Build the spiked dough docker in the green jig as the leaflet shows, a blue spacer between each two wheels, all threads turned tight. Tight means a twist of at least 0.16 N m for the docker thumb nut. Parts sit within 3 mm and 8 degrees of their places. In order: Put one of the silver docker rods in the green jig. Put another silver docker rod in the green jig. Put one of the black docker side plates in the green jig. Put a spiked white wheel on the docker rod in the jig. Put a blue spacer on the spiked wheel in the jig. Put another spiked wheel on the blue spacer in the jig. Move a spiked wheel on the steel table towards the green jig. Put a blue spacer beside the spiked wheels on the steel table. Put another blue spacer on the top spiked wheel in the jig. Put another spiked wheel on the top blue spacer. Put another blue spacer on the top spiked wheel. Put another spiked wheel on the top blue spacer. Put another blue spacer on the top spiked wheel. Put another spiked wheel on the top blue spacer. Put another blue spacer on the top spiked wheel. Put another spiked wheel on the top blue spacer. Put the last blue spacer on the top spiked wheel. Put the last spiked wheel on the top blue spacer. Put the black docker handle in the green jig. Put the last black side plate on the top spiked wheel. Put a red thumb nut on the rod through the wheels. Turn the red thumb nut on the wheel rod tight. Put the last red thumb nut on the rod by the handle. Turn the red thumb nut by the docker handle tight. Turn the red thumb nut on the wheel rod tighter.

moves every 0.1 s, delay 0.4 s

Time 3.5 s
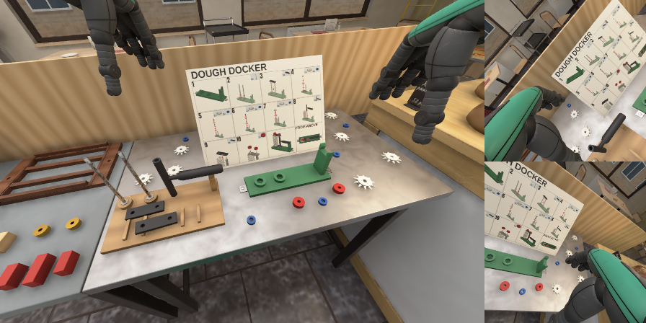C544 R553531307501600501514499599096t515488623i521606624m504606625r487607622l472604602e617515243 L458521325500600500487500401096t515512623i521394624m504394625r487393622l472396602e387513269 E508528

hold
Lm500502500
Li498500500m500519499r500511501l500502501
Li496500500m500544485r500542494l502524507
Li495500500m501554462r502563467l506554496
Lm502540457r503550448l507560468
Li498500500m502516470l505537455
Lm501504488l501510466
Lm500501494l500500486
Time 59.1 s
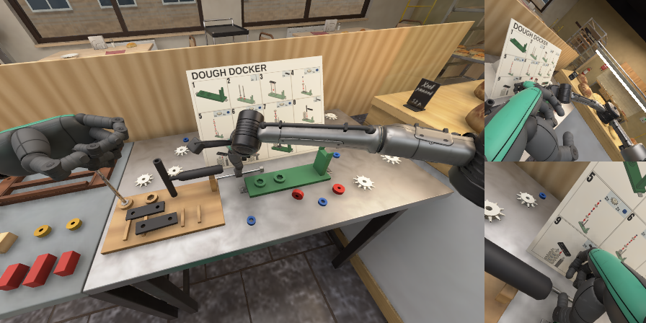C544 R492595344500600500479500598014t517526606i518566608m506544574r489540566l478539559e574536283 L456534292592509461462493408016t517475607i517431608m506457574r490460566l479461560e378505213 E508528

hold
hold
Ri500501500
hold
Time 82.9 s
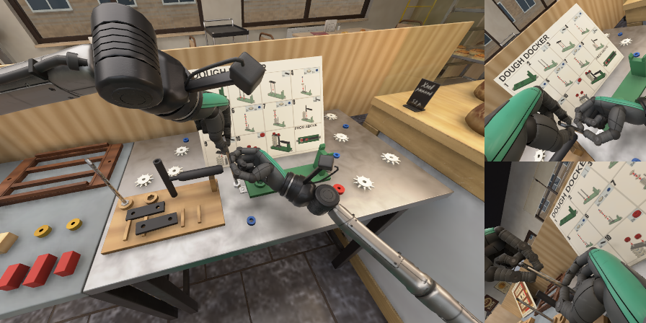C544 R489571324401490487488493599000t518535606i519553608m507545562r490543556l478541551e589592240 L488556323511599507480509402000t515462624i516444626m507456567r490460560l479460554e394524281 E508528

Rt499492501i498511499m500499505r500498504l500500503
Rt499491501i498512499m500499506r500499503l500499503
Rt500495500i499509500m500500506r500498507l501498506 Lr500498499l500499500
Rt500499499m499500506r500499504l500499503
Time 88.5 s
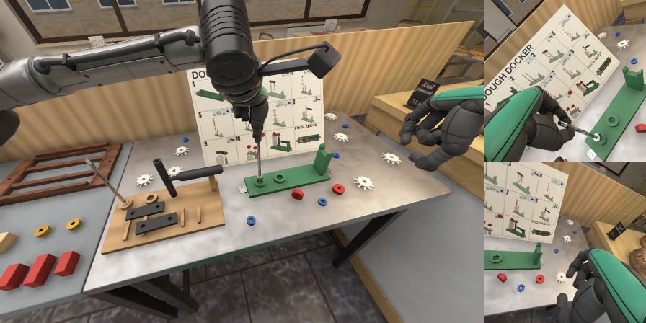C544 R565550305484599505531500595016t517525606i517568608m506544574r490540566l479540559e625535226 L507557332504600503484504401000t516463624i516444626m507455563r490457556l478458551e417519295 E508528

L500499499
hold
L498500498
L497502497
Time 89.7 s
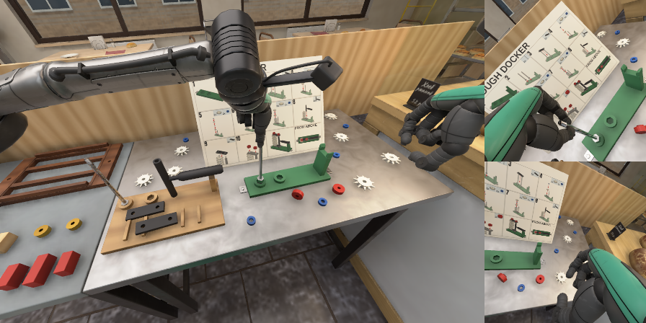C544 R566550305484599505531500595016t517525606i517568608m506544574r490540566l479540559e625535226 L507560332504600504484504401000t516463624i516444625m507455563r490457556l478458551e416521295 E508528

hold
hold
hold
hold
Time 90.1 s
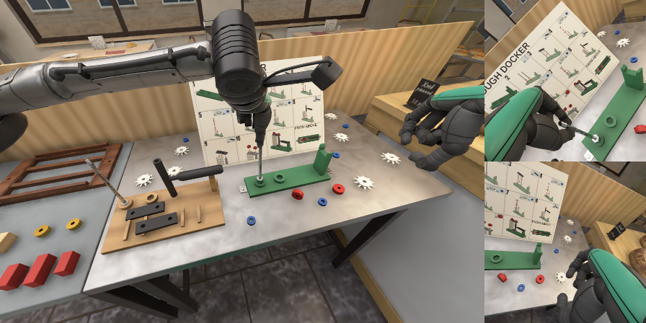C544 R566550305484599505531500595016t517525606i517568608m506544574r490540566l479540559e625535226 L507560332504600504484504401000t515463625i516445626m507455563r490457556l478458551e416521295 E508528

hold
L500500499t501490497
L500501499
L500502500
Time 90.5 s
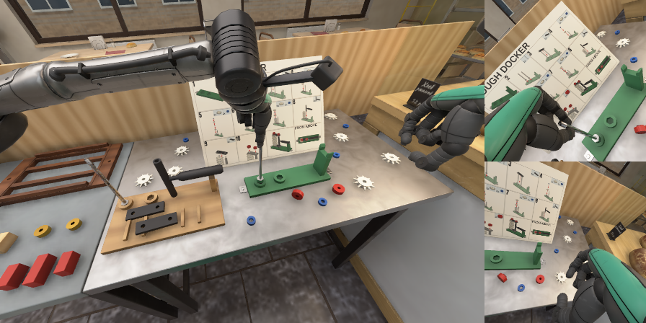C544 R566550305484599505531500595016t517525606i517568608m506544574r490540566l479540559e625535226 L507560332504600504484504401000t515463625i516445626m507455563r490457556l478458551e416521295 E508528

L500502500
hold
hold
hold
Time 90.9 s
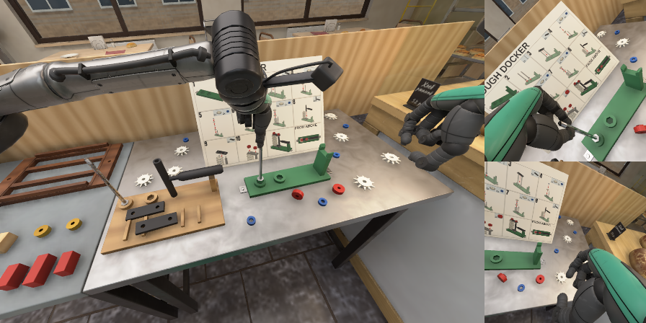C544 R565550305484599505531500595016t517525606i517568608m506544574r490540566l479540559e625535226 L507561332504600504484504401000t515463625i516445626m507455563r490457556l478458551e416521295 E508528

L500501500
L501502501
L501503501
L501503501
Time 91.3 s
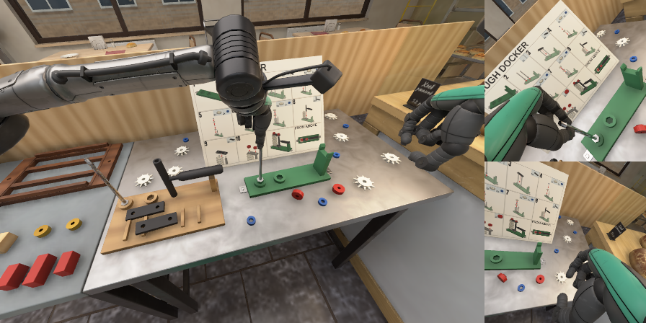C544 R565550305484599505531500595016t517525606i517568608m506544574r490540566l479540559e625535226 L507561332504600504484504401000t515463625i516445626m507455563r490457556l478458551e416521295 E508528

L501502501
L501502501
hold
hold
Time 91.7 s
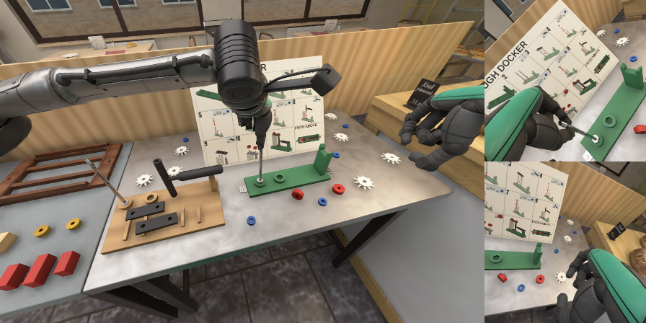C544 R566550305484599505531500595016t517525606i517568608m506544574r490540566l479540559e625535226 L508562333504600504483504401000t515463625i516445626m507455563r490457556l478458551e416522295 E508528

hold
Lt501496499i501505499
Lt500499500i500501500
Lt500501500i500499500
Lt500502500i500499500
Lt500502500i500498500
Lt500503500i499497500
Lt500507499i499492499m500500502r500502504l501502502
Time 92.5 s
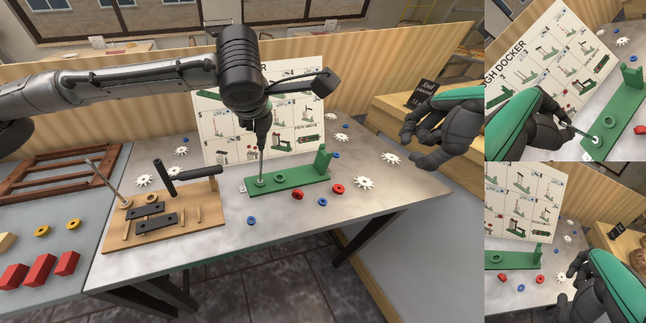C544 R566550305484599505531500595016t517525606i517568608m506544574r490540566l479540559e625535226 L508563333504600504484504401000t515464625i516443626m507455563r490457556l478458551e417522295 E508528

Lt500510499i499489499m500501507l500501503
Lm500500505r500502507l501502505
Lm500500502l500500504
Lm499500502r500500504l500500502
Lr500500502l500500502
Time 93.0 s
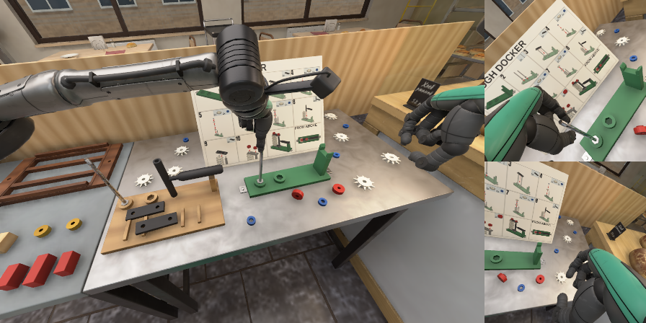C544 R566550305484599505531500595016t517525606i517568608m506544574r490540566l479540559e625535226 L508563333504600504484504401010t515471624i515436625m507456566r490459559l478460553e417522295 E508528

Lr500500502
Lm500500502
Lm500500502r500500501l501500501
Lm500500502
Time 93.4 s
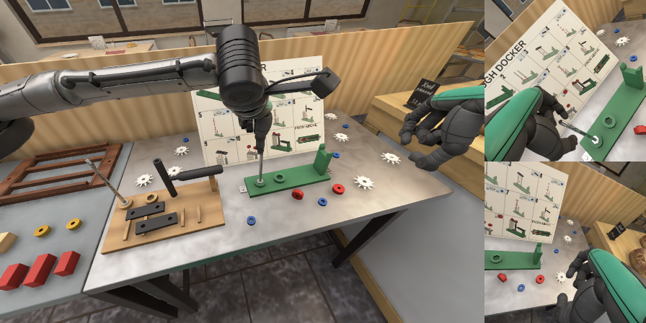C544 R566550305484599505531500595016t517525606i517568608m506544574r490540566l479540559e625535226 L508563333504600504484504401018t515476624i515431625m506456570r490459564l478460557e417522295 E508528

L500494499m500500502l500500501
L499485499m500500502l500501501
L494479499m500500502
L486478499
L475482497e477493488
L464487495500501500500e469498483
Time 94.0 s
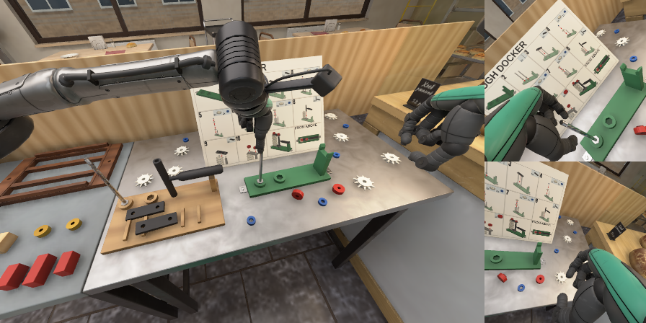C544 R566550305484599505531500595016t517525606i517568608m506544574r490540566l479540559e625535226 L508560333504600504483504401018t515476624i515430625m506457573r490459566l479461559e417521295 E508528

L456492493499502501500e462503478
L451494492499502501500e458505472
L449494491499502501500
L449494491499502501500
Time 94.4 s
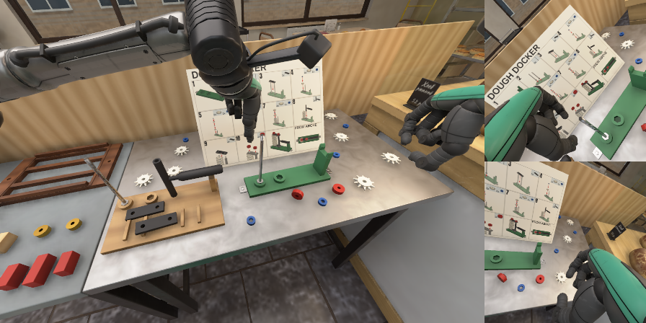C544 R565550305484598505531500595016t517525606i517568608m506544574r490540566l479540559e625535226 L498553332504600504483505402018t515476624i515430625m506457574r490460566l479461559e408519290 E508528

L449496490499502501500
L449496491499502501500
L449495491499502501500
L448495491499502501500
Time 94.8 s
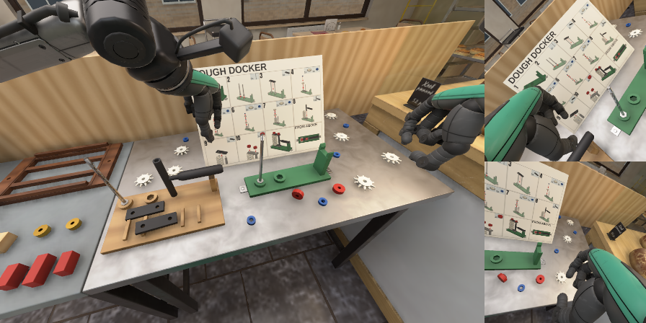C544 R565549305484598505531500595016t517525606i517568608m506544574r490540566l479540559e625535226 L477550328503600503480504402018t515476624i515430625m506457574r490460566l479461559e390522277 E508528

L448495491499502501500
L449495491499503501500
L449495491499503501500
L449495491499502501500
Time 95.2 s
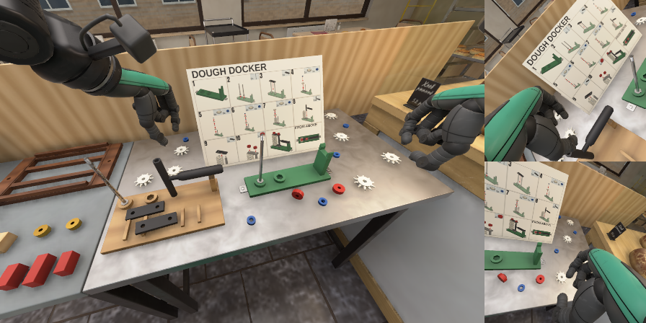C544 R566549305484598505531500595016t517525606i517568608m506544574r490540566l479540559e625535226 L455548324503600502477503403018t515476624i515430625m506457574r490460566l479461559e377527258 E508528

L450497491499502501500
L453501491499502502500e496510467
Re500497498 L463508493e500512474
L478518496e500508480
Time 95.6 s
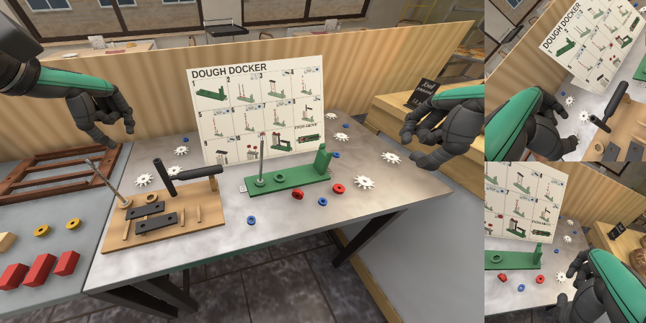C544 R566549305484598505531500595016t517525606i517568608m506544574r490540566l479540559e625535226 L433547320502600501474501404018t515476624i515430625m506457574r490460566l479461559e371531239 E508528

L491518499
hold
L500502500
hold
